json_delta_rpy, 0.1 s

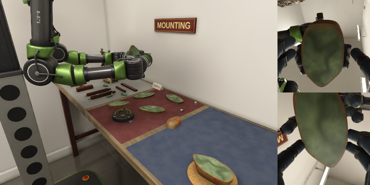R 450 -146 297, 33 94 1, -94 33 -8, 65, tips 0 -39 145, 12 43 147, -12 42 147. L 462 -128 261, -34 -94 0, 91 -33 26, 91, tips 0 54 145, 12 -53 147, -12 -54 147. Base. Camera -94 -930 480, 53 76 -38, 81 -59 -4

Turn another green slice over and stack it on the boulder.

{"right": {"position": {"x": -1.1, "y": -2.6, "z": -0.4}, "grip": 0.39}, "left": {"position": {"x": 1.1, "y": 2.7, "z": -0.5}, "grip": 0.74}}
